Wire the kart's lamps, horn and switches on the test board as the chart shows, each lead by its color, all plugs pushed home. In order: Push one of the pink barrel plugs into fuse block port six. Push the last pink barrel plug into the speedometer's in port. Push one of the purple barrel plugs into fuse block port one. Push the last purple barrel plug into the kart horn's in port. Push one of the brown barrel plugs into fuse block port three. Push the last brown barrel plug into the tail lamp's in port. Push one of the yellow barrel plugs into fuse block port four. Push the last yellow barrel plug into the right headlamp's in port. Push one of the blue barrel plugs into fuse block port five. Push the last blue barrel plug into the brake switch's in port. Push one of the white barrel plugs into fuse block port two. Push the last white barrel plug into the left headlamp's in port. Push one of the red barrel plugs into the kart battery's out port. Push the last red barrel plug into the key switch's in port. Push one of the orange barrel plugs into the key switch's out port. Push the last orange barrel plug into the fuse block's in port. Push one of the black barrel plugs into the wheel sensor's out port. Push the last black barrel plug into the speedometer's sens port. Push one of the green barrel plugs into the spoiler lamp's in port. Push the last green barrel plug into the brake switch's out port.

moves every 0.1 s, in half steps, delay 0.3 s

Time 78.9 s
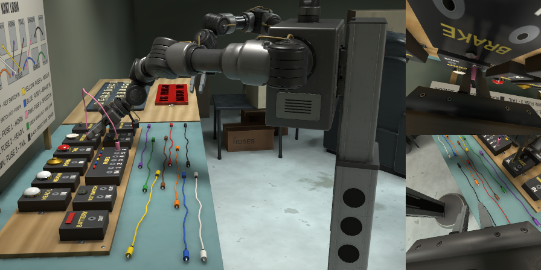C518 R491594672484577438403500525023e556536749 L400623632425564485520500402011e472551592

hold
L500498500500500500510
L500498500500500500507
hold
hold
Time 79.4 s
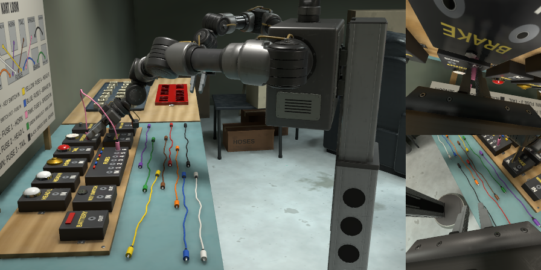C518 R491594672484577438403500525023e556536749 L400623632425564485520500402011e472551592

R500500500 L504498501
L510492502
L522478504
L534462506
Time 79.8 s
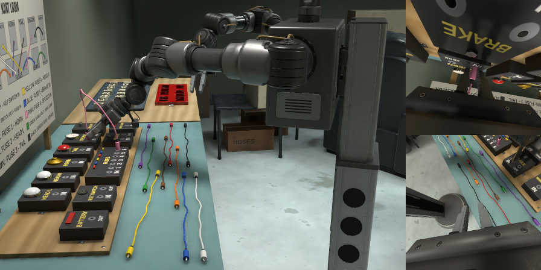C518 R491594672484577438403500525023e556536749 L400623632425564485520500402018e472551592

L549448510502500500504
L564438515504500501500
L576430517504502501500e510428504
L584424520506502501500e524406514
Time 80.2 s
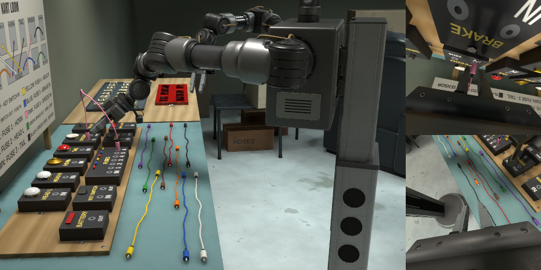C518 R491594672484577438403500525023e556536749 L406616633425564485520500402018e471545591

L590420519506502499500e537390520
L592420520506500499500e551388525
R497502493500498500500 L589428511510502500500e551388513
R491504482 L585440500518504499500e542392493
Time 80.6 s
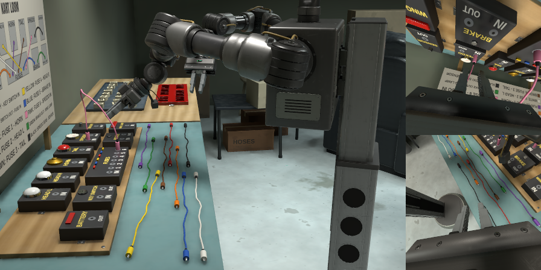C518 R491594672484577438403500525023e556536749 L421602637424564489518505402022e475529593

R478508462500496500500 L578460481531508497500e521398459
R462514435500492500500 L572480459544512493500e491418421
R448518412500488500500 L570496443553514487500e464442390
R442520399500488500500 L568502434558514479500
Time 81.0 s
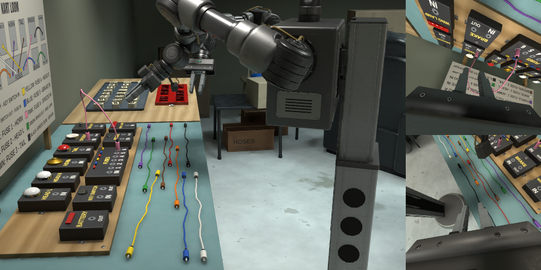C518 R490594671484577438403500524023e555536748 L436591638424564497515513402022e482513594

R439522392500488500500 L568506430557514473500
R439524394500488500500 L567506428554514467500
R441524395500486500500e401508412 L560506423551512460500e425554283
R441524395500486500500e410506408 L547506415548510455500e436590242
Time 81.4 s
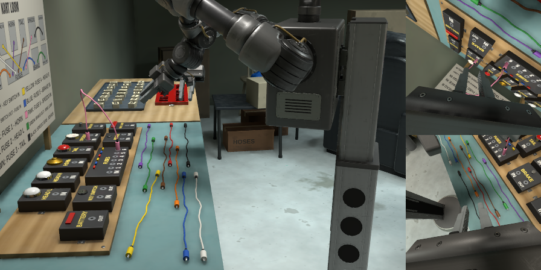C518 R480598654489577437401500517023e539537740 L449590627430567526510545411022e477501576

R439524392500488500500e417508401 L536508409541508450500e465616222
R437524392500488502500 L532506404538508445500e512618224
R441522395500488502500 L532504404532506442500
R444524399500488502500 L534502404526502442500
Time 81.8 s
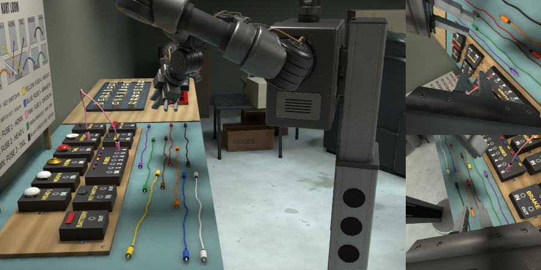C518 R467603631496577436400501507023e515539719 L460591610455570555521569431022e462514525

R448532408500488502500 L534502404518498438500
R454546423500490502500 L533504402513494437500
R463556441500494500500 L529506401507488436500
R473568457500496500500 L527504399500480437500
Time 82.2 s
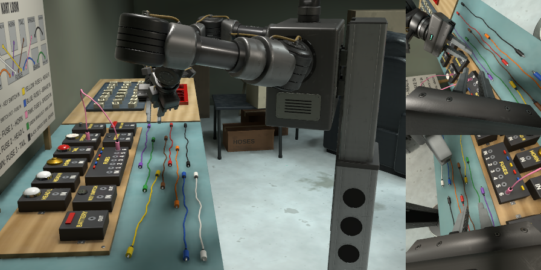C518 R456608611502577436400501498023e502542697 L466592591482571568547567442022e473530484

R481564468 L525504399496474440500
R489554480 L525504399493468446500
R492530488 L523506400492460450500
R496514497 L521504398492454454500
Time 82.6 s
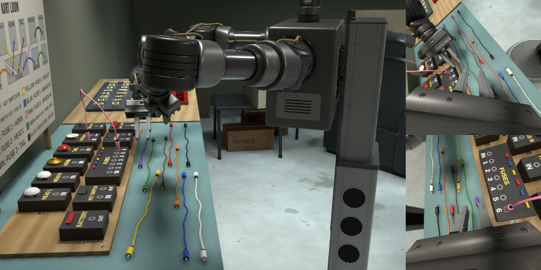C518 R450620602505577436400501494023e497550683 L471592572503573568576543451022e489537465

L519506400491452460500
R502500500 L516504407491452466500
L513504423492458472500
L509504445495470481500
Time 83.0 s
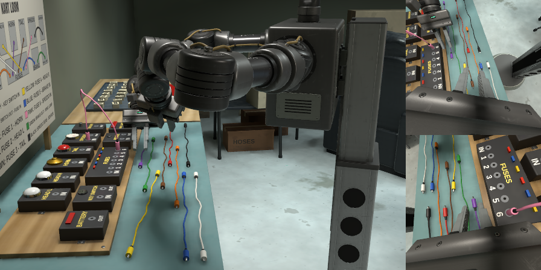C518 R449624600504577436400500494023e497552680 L475593553506575566595515474022e505543454

L505502470496484489500
L500502488
L498500498498498498500
R500500502
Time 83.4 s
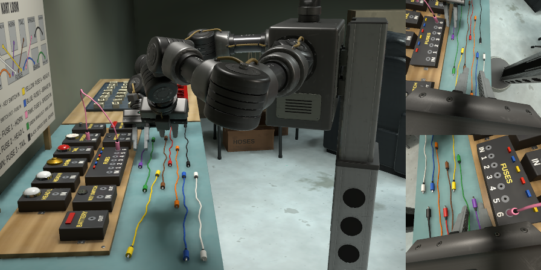C518 R449624600504577436400500494023e497552681 L477594541503577564600501495022e515548449

hold
R500502500
R501510492
R500520486
R502536478
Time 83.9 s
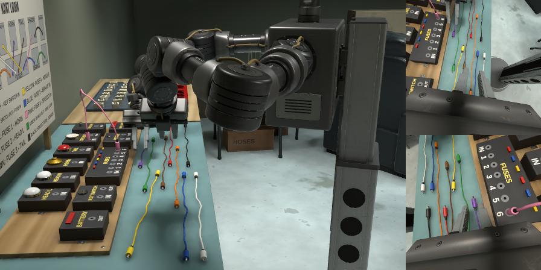C518 R449624600504577436400500494023e497552681 L477594541503577564600500496022e515548449

R502544476500502502500
R501544480
R502534488
R501518496
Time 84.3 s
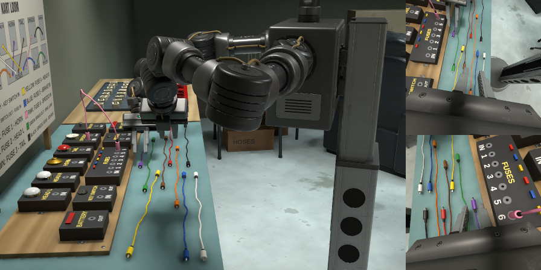C518 R449629597504577436400501494023e497557677 L477594541503577564600500496022e515548449

hold
hold
R500504502502500500478
hold
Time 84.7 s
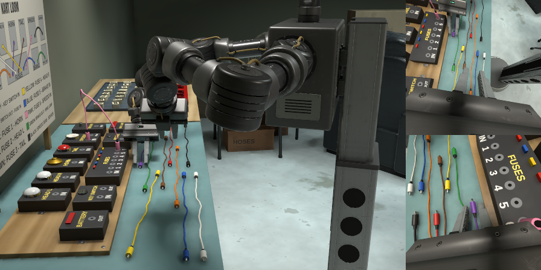C518 R449634595503576435400500495023e497560675 L477594541503577564600500496022e515548449

hold
hold
L500500500
hold
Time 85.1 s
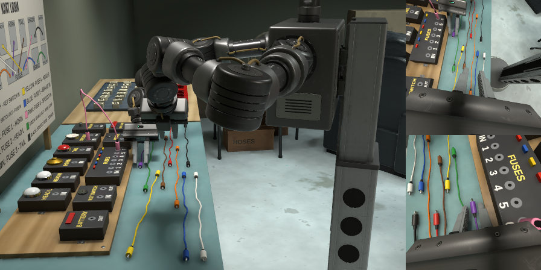C518 R449634595503577436400500495016e497560675 L477594541503577564600500496022e515548449

hold
hold
R502490502500498502500e497486506
R508474501499496504500
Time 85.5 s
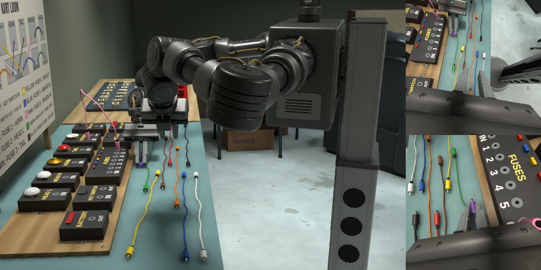C518 R449634595503577436400500495012e497560675 L477594541503577564600500496022e515548449

R518446499498492510500
R527424494497486516500
R537416484498476526500
R541422470496468534500
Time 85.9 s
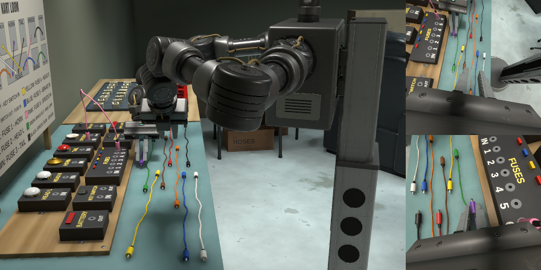C518 R451630595502577436400497493012e497556678 L476594541503577564600500496022e515548449

R544434457497462542500
R543442448496458546500
R544446444498456548500e500446486
R543448446500456549500
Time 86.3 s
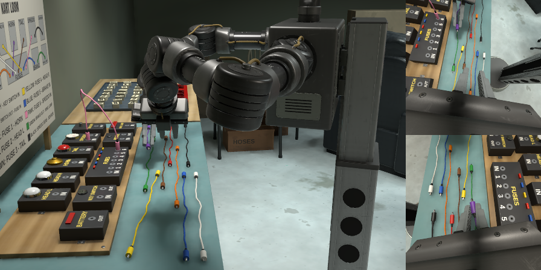C518 R457617591499576435405480478012e497548683 L477594541503577564600500496022e515548449

R543448446500456551500
R543448446500456551500
R544448444502456551500
R544448444504458551500
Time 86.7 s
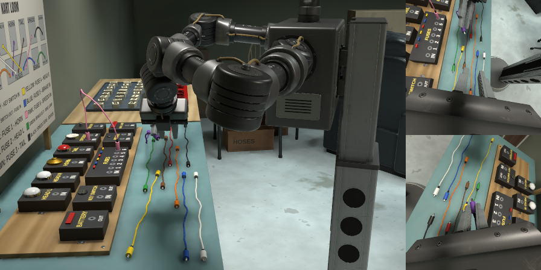C518 R466605579493574433430449450012e498536680 L477594541503577564600500496022e515548449

R541450446504458549500
R537452451506458550500
R516464464506460552500
R493480483506460552500e508466477
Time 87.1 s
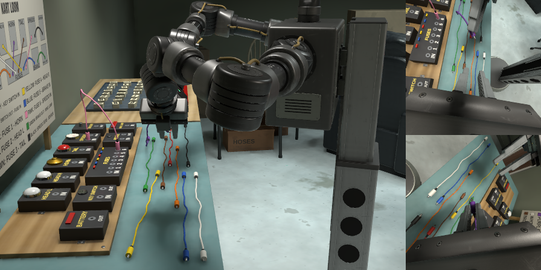C518 R473596570488573432463433435012e498528676 L477594541503577564600500496022e515548449

R463502506508460550500
R439514522510460550500
R426524532509460552500
R421526533511460553500
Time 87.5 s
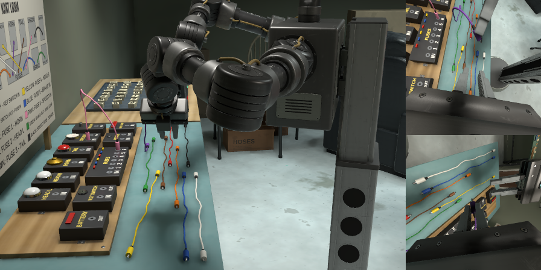C518 R474591564482571432512433427012e500519669 L477594541503577564600500496022e515547449

R421526533513462553500
R421526533513462553500e498506498
R421526533513462553500
R422528531515462553500
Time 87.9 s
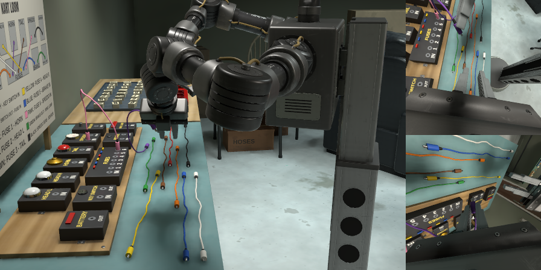C518 R459595571476569432552450431012e499521671 L477594541503577564600500496022e515547449

R426528518516466549500
R431534503517470545500e486546475
R441542476512476535500e483568467
R453552456508482526500e483584457
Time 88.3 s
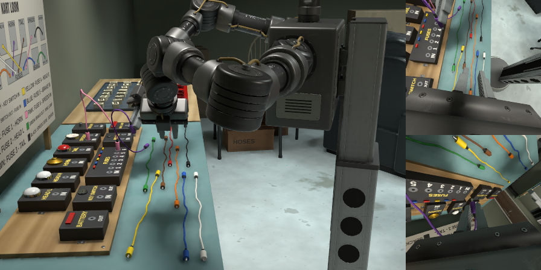C518 R446600576471567432578475442012e499523670 L477594541503577564600500496022e515548449

R466558452506490515500e488582451
R476554460503496509500e493566454
R488544474e497550469
R495532483e499540484
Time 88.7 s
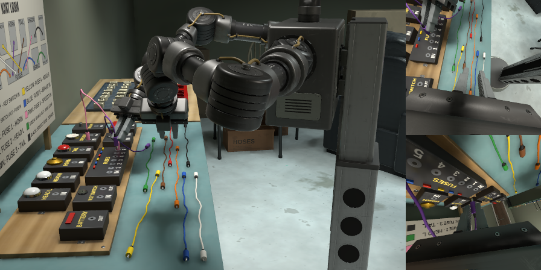C518 R434610570467566432589499455012e495538661 L477594541503577564600500496022e515547449

R499518494
hold
hold
hold
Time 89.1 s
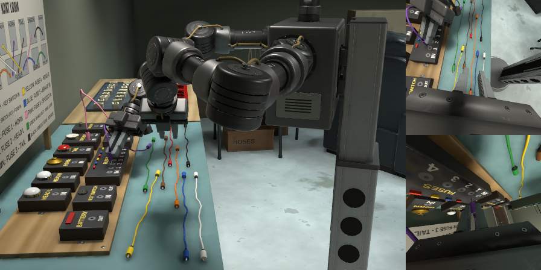C518 R432617566466565432589500455012e495546657 L477594541503577564600500496022e515547449

R500498500502500500500
hold
hold
hold
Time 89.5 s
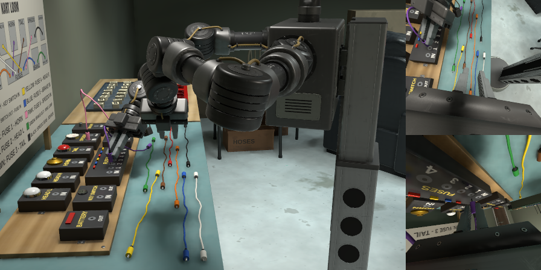C518 R432617566466565432589500455012e495546657 L477594541503577564600500496022e515547449

R500508500498500500500
R500516500
R500522500
R500520500
R500520500
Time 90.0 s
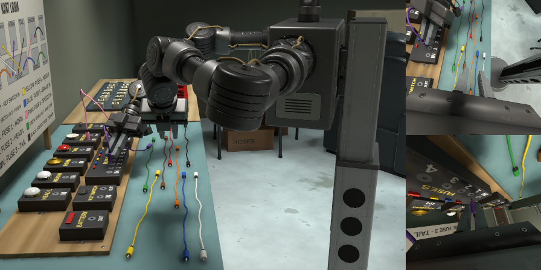C518 R432618566466566432589500455012e495547656 L477594541503577564600500496022e515547449

R500524500e500528500
R500530500
R500534500
R500532500
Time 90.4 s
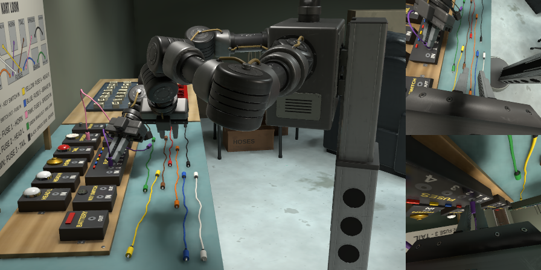C518 R432621566466565432589500455012e495550656 L477594541503577564600500496022e515547449

hold
hold
hold
R500512500
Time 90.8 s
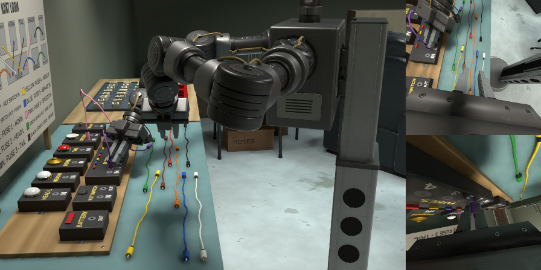C518 R432622566465563431589500455012e495553657 L477594541503577564600500496022e515548449

R500502500
R500500500505500497500
hold
hold
R500500500500500500510
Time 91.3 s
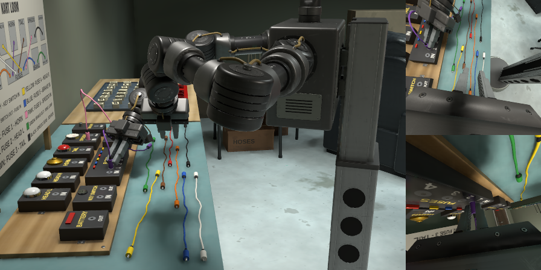C518 R432622566466565432589500455012e495552657 L477594541503577564600500496022e515548449

R500500500500500500507
hold
hold
R502498502
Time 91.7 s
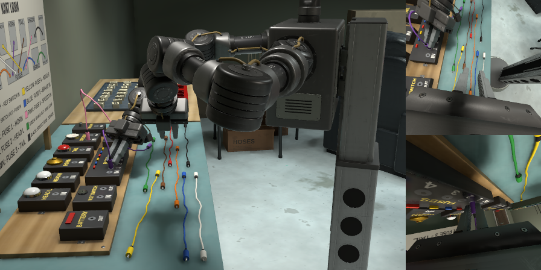C518 R432622566466565432589500455021e495552657 L477594541503577564600500496022e515548449

R503492507
R506486515
R513472529500502498500
R523460544499504496504
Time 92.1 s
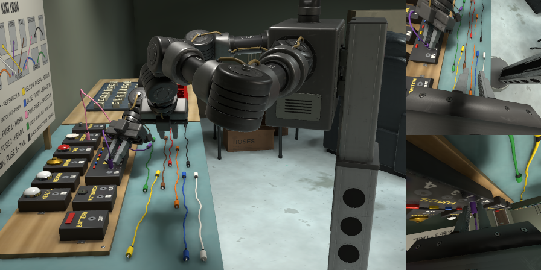C518 R432622566466565432589500455019e495552657 L477594541503577564600500496022e515548449

R531444560496510489500
R535442569493516481500
R537446569489524470500
R538460563486530463500
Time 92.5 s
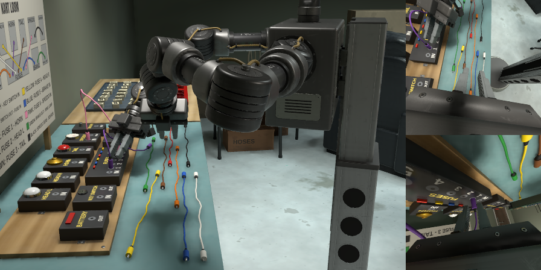C518 R435617570466565432589499454019e495547663 L477594541503577564600500496022e515548449

R539474557483536457500
R539484555482540452500 L500500502
R540490553482542450500 L496502513
R538492553482542450500 L489504529500504500500
